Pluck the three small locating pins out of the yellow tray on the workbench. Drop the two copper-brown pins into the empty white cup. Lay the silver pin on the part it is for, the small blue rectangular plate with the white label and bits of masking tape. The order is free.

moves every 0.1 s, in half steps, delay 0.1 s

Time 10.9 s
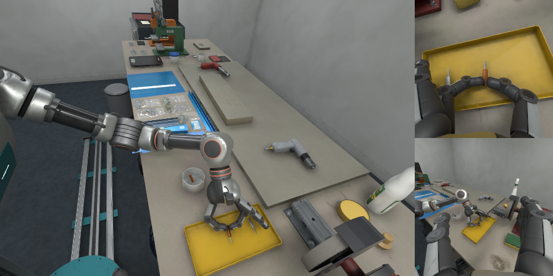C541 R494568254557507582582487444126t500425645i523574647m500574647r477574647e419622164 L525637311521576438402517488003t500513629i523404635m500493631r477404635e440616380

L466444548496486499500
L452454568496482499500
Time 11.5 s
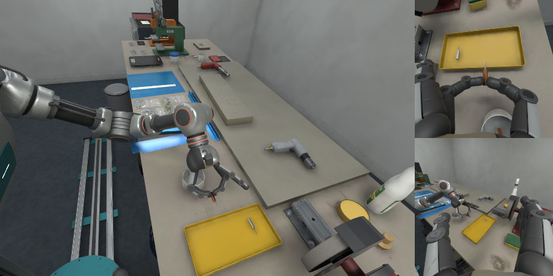C541 R494567254557507582582487445126t500425645i523574647m500574647r477574647e419622164 L511623330534573441407519470003t500513629i523408637m500493631r477408637e427622397

L449510573496478499500e422528549
L460518556496478499500
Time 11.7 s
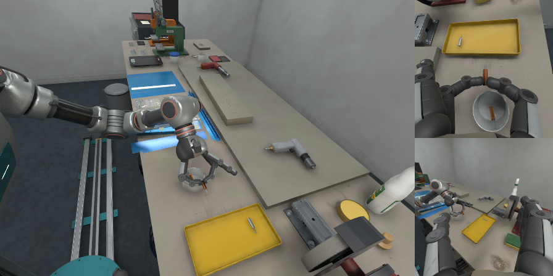C541 R494568254557507582582487445126t500425645i523574647m500574647r477574647e419622164 L505623339540572443410520461003t500513629i523408638m500493631r477408638e419625404

L474522537496482499500
L489516517497490500500
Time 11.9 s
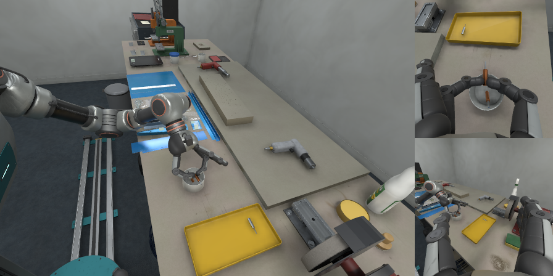C541 R494567254557507582582487445126t500425645i523574647m500574647r477574647e419622164 L500624346546570445414520453003t500513629i523408638m500493631r477408638e411628408

hold
hold
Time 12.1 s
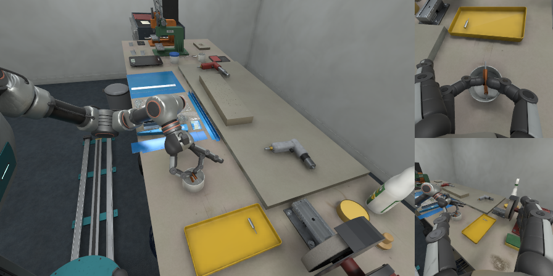C541 R494567254557507582582487444126t500425645i523574647m500574647r477574647e419622164 L499626348548569446416520449003t500513629i523408638m500493631r477408638e407630409

hold
L496500510
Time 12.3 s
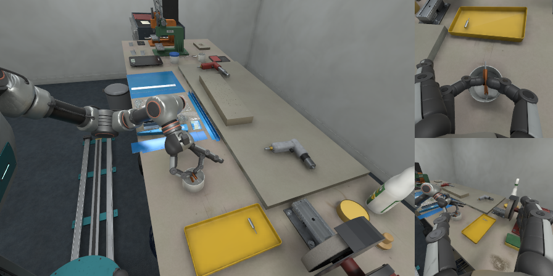C541 R494568254557507582582487444126t500425645i523574647m500574647r477574647e419622164 L499626348548569447416519449003t500513629i523408638m500493631r477408638e407630409

L493502518
L494502514
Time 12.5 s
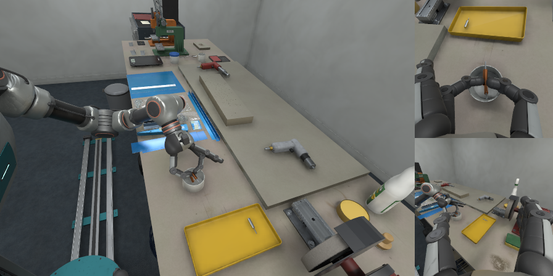C541 R494568254557507582582487444126t500425645i523574647m500574647r477574647e419622164 L499626349548569446416519449003t500513629i523408638m500493631r477408638e406630410

hold
hold
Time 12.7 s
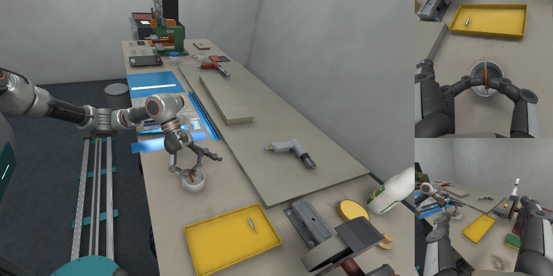C541 R494567254557507582582487444126t500425645i523574647m500574647r477574647e419622164 L498627351548569446416519449003t500513629i523408638m500493631r477408638e405629411

hold
L500502500t500499500m500502499
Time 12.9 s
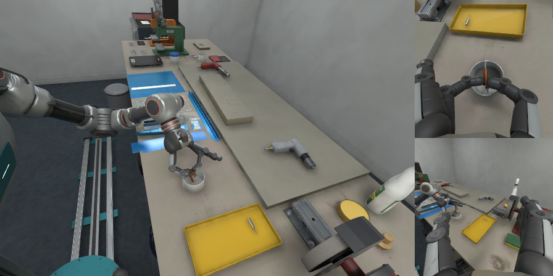C541 R494568254557507582582487444126t500425645i523574647m500574647r477574647e419622164 L498627351548569446416519449003t500513629i523408638m500493631r477408638e405629411

L499504501t500500499m500501500
L499504501t500501500m500499500
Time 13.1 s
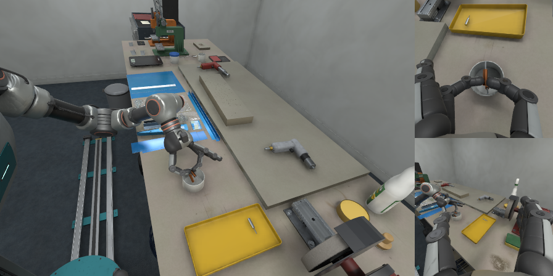C541 R494568254557507582582487444126t500425645i523574647m500574647r477574647e419622164 L498627351548569446416519449003t500513629i523408638m500493631r477408638e405630411

L500502500t500502500m500498500
L500500500t500504500i500499499m500495500r500499499
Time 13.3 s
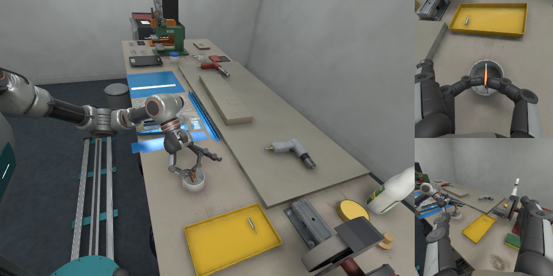C541 R494567254557507582582487444126t500425645i523574647m500574647r477574647e419622164 L498627351548569446416519449003t500514629i523408638m500493631r477408638e405630411

L503496497t500509500i500494496m500489499r500494496
L518488487t500510501i500492494m500488499r500492494
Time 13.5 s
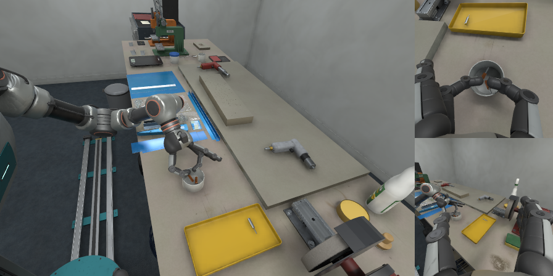C541 R494567254557507582582487444126t500425645i523574647m500574647r477574647e419622164 L498627351548569446416519449006t500515629i523408637m500491631r477408637e405630411

L538484476500502500500t500506501i500493494r500493494
L560488464504508501500t500502500i500495496r500495496
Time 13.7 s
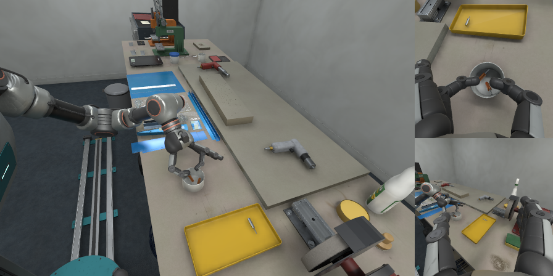C541 R494567254557507582582487444126t500425645i523574647m500574647r477574647e419622164 L499626350548569446416519449019t500521629i523403634m500484631r477403634e407629410

L577492452507516501500i500497497r500497497e585470455
L585498447510520501500e589464445
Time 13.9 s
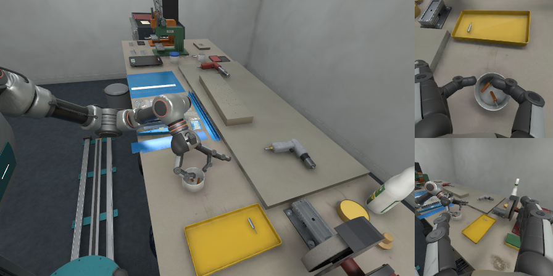C541 R494567254557507582582487444126t500425645i523574647m500574647r477574647e419622164 L506625346546570446414519452025t500523629i523401632m500480630r477401632e414626407

L588504444510520501500e587458443
L588506444508518500500i500496496r500496496e582452441
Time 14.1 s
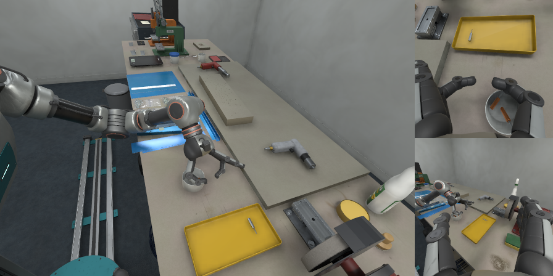C541 R494568254557507582582487444126t500425645i523574647m500574647r477574647e419622164 L515624340541573445411520460026t500523629i523400632m500479630r477400632e424622401

L585510444508518500500i500496496r500496496e578448437
L577514447510520501500i500497498r500497498e570444434
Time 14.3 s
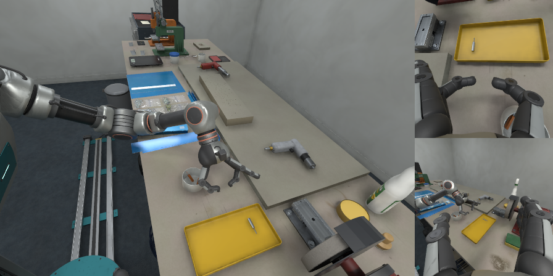C541 R494568254557507582582487444126t500425645i523574647m500574647r477574647e419622164 L525625334536575444408521467026t500523629i523400632m500479630r477400632e434617394

L568516449510520501500
L551520461508518500500
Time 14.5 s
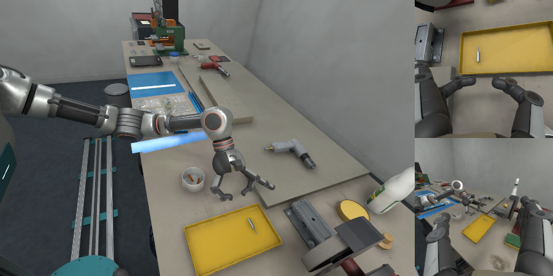C541 R494567254557507582582487444126t500425645i523574647m500574647r477574647e420622164 L533627328531577444405520476026t500523629i523400631m500479630r477400631e442611387

L531522472508516500500
L514514486i500499499r500499499
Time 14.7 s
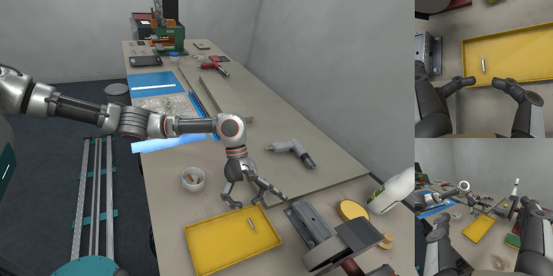C541 R494568254557507582582487444126t500425645i523574647m500574647r477574647e419622164 L539629323526579444403520484026t500523629i523398630m500479630r477398630e448604380

L504504496501502499500
hold
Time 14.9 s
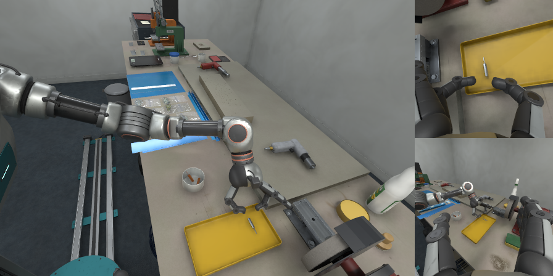C541 R494568254557507582582487444126t500425645i523574647m500574647r477574647e419622164 L541631321523580445403520488026t500523629i523398629m500479630r477398629e450602377

hold
L504516487499498499500t500497500m500503500
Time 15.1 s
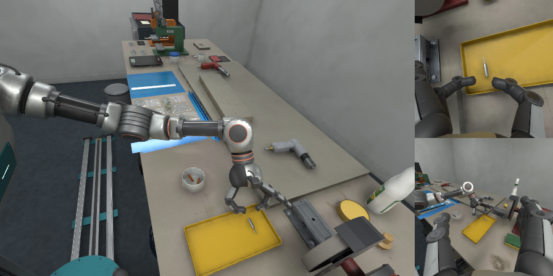C541 R494567254557507582582487444126t500425645i523574647m500574647r477574647e419622164 L541631321524580445403521489026t500523629i523397629m500479630r477397629e450602377

L506532475496496499500t500495500m500505500
L503532477496498499500
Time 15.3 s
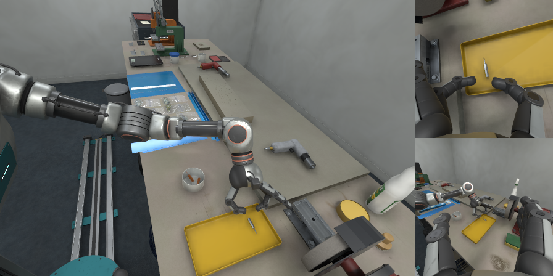C541 R494567254557507582582487444126t500425645i523574647m500574647r477574647e419622164 L541632320524580445403521488025t500522629i523397629m500479630r477397629e449602376

L503524489497498497500t500496500m500505500
L501518496t500497500m500505500
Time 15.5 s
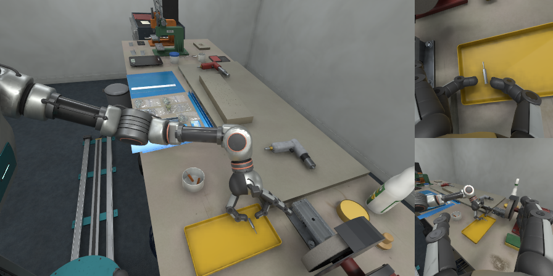C541 R494568254557507582582487444126t500425645i523574647m500574647r477574647e419622164 L542636317525579444403521487018t500519629i523397629m500483630r477397629e449604375

L500512497t500497500m500505500
Lt500497500m500505500
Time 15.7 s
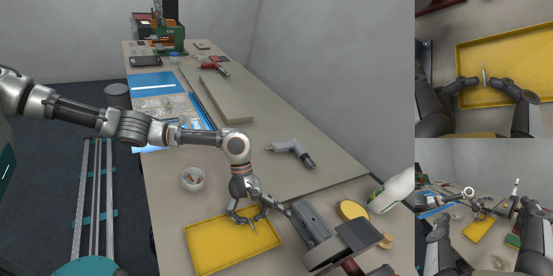C541 R494567254557507582582487444126t500425645i523574647m500574647r477574647e419622164 L542637316526578443403522486014t500517629i523397629m500486631r477397629e448605374

Lt500496500m500505500
L503506500t500496500m500505500
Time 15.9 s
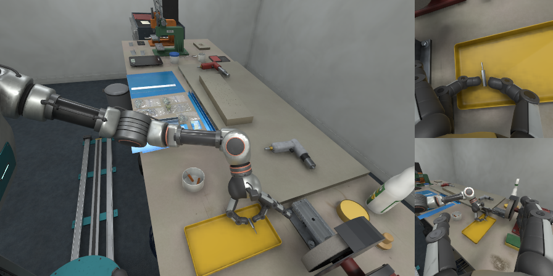C541 R493567254557507582582487444126t500425645i523574647m500574647r477574647e419622164 L542638316526578443403522486010t500516629i523397629m500488631r477397629e448605374

Lt500496500m500505500
Lt500496500m500505500
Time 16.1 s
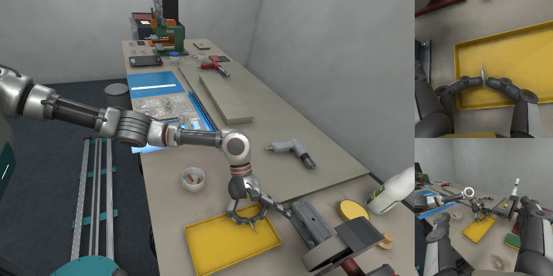C541 R494567254557507582582487444126t500425645i523574647m500574647r477574647e419622164 L542638316526578443403522486005t500514629i523397629m500491631r477397629e448605374

Lt500500499m500502498
Lt500499499i500504504m500504497r500504504
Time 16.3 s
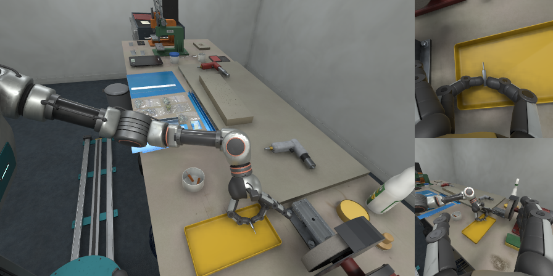C541 R494567254557507582582487444126t500425645i523574647m500574647r477574647e419622164 L542638316526578443403522486003t500513629i523397629m500492632r477397629e448605374

Li500506505r500506505
L501500501i500506505r500506505
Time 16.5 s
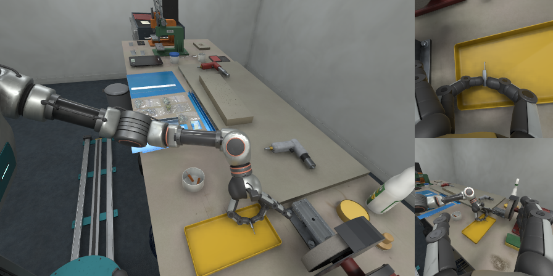C541 R494567254557507582582487444126t500425645i523574647m500574647r477574647e419622164 L542638316526578443403522486003t500513629i523398630m500492631r477398630e448605374

L497484506
L493464513500498500500i500504503m500503498r500504503
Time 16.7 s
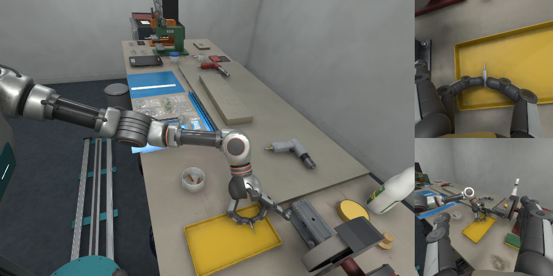C541 R494567254557507582582487444126t500425645i523574647m500574647r477574647e419622164 L542638316526578443403522486003t500513629i523403633m500492631r477403633e449605374

L483450534500490500500
L470446555499482499500t500499499i500504503r500504503e474520556
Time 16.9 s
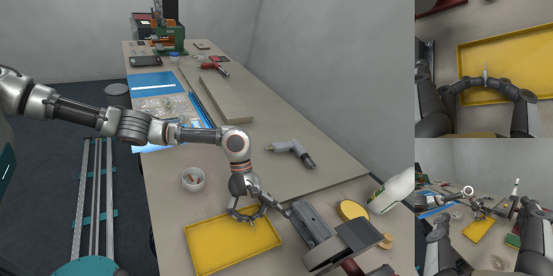C541 R494568254557507582582487444126t500425645i523574647m500574647r477574647e419622164 L541634317526578444404522485003t500513629i523404635m500492631r477404635e448605376

L463454570499474499500e460532565
L460464579499468499500e454532568
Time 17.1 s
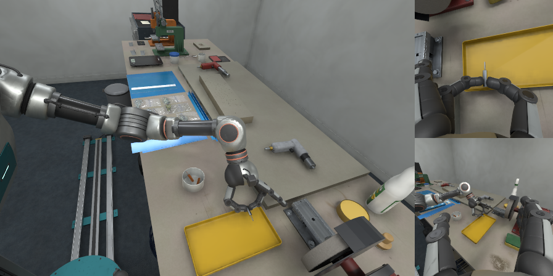C541 R494568254557507582582487444126t500425645i523574647m500574647r477574647e419622164 L538628323531578445405523478003t500513629i523406636m500492631r477406636e445607383

L459472580499464499500e449530568
L457476582499464499500e447526566
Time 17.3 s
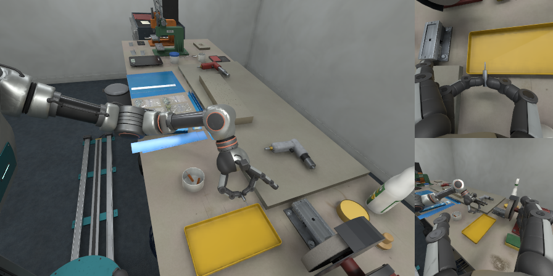C541 R494567254557507582582487445126t500425645i523574647m500574647r477574647e419622164 L534624332538577449409523467003t500513629i523408637m500493631r477408637e440611390

L456482583499464499500e446522562
L457486585499464499500e446520556
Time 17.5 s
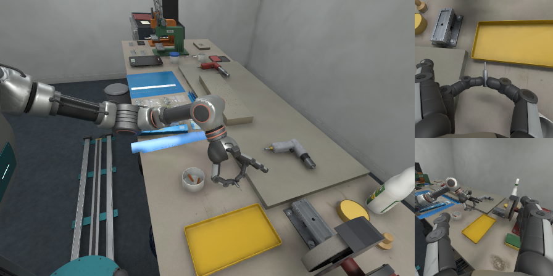C541 R494568254557507582582487445126t500425645i523574647m500574647r477574647e419622164 L529621341546577455415524454003t500513629i523408638m500493631r477408638e435614398

L457488585499464499500e445518552
L457492585499464499500e445514549
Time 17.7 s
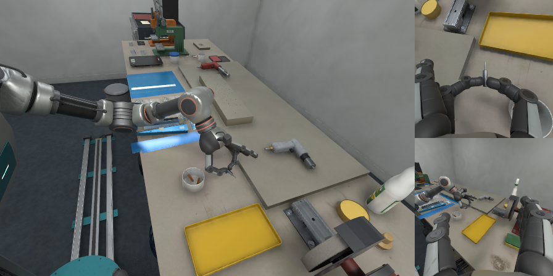C541 R494567254557507582582487445126t500425645i523574647m500574647r477574647e419622164 L525619351553576462422525442003t500513629i523408638m500493631r477408638e428616404

L456494583499464499500e445512546
L456496583499464499500e445510544
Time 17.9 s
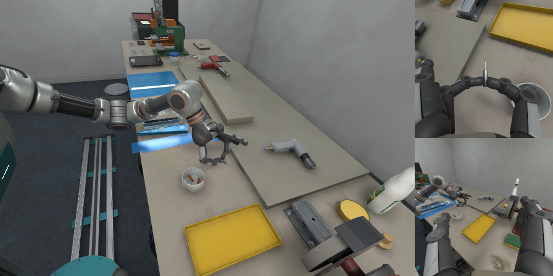C541 R494567254557507582582487445126t500425645i523574647m500574647r477574647e419622164 L520618361558575469431525432003t500513629i523408638m500493631r477408638e422618410

L457498585499464499500e443508539
L458500586501464499500e445504535
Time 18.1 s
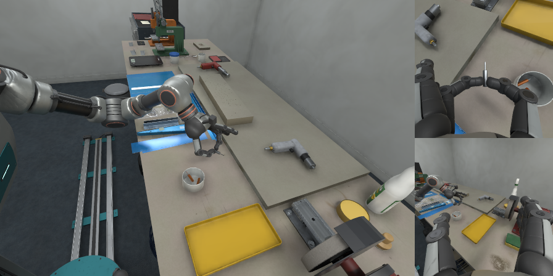C541 R494567254557507582582487445126t500425645i523574647m500574647r477574647e419622164 L515618370563574477442525422003t500513629i523408638m500493631r477408638e415619415

L458502586501464499500e446504534
L459504583499464499500e445504532
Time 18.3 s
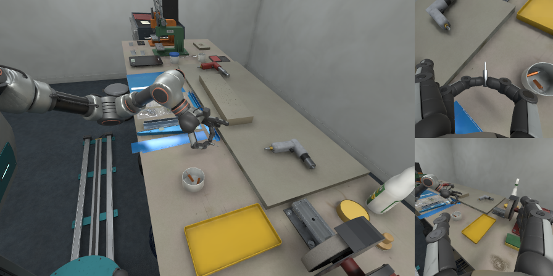C541 R494567254557507582582487445126t500425645i523574647m500574647r477574647e419622164 L510618380566574486454525415003t500513629i523408638m500493631r477408638e409620419

L459506583499464499500e445502529
L460506585500464497500e446500525
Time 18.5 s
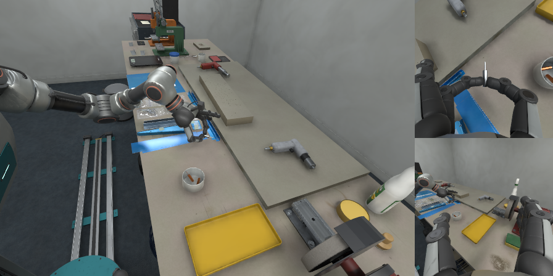C541 R494568254557507582582487444126t500425645i523574647m500574647r477574647e419622164 L506618390568573495466525409003t500513629i523408638m500493631r477408638e403620422

L460510585500464497500e445502521
L460514585500464500500e448500518
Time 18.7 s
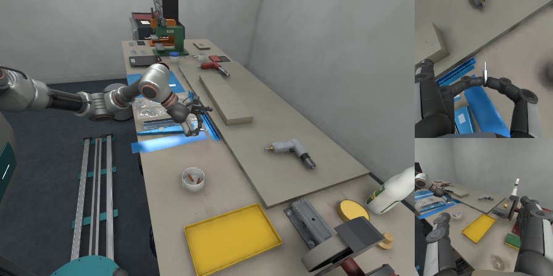C541 R494567254557507582582487445126t500425645i523574647m500574647r477574647e419622164 L501619399569573504479525405003t500513629i523408638m500493631r477408638e396621425

L461516583500462500500e453500515
L466518579500462497500e458502511
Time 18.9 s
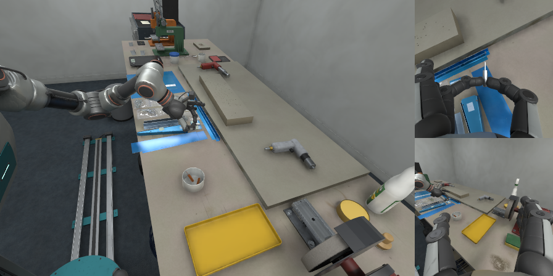C541 R494567254557507582582487445126t500425645i523574647m500574647r477574647e419622164 L497620409568572513493524403003t500513629i523408638m500493631r477408638e390621427

L471522568500464497500e467506504
L478524558500464500500e479508498
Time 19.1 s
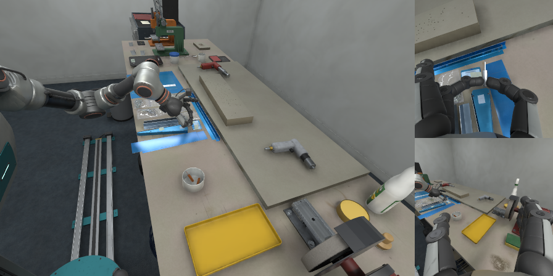C541 R494568254557507582582487444126t500425645i523574647m500574647r477574647e419622164 L493622418566572523507524403003t500513629i523408638m500493631r477408638e385621429

L488530542500470500500e489512491
L496532530501478499500
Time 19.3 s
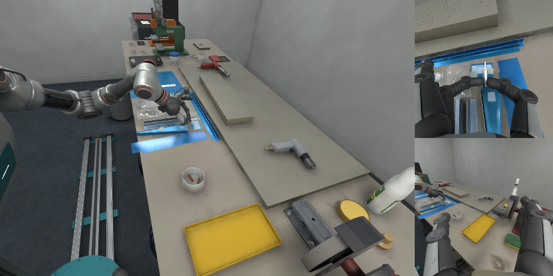C541 R494567254557507582582487444126t500425645i523574647m500574647r477574647e419622164 L490625425563571531520524405003t500513629i523408638m500493631r477408638e383622429

L498520516501488499500
hold
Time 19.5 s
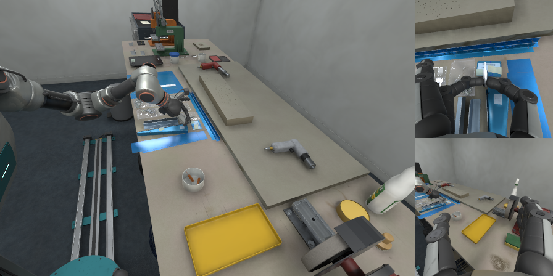C541 R494568254557507582582487444126t500425645i523574647m500574647r477574647e419622164 L490628429560571537529524407003t500513629i523408638m500493631r477408638e382623427

hold
hold
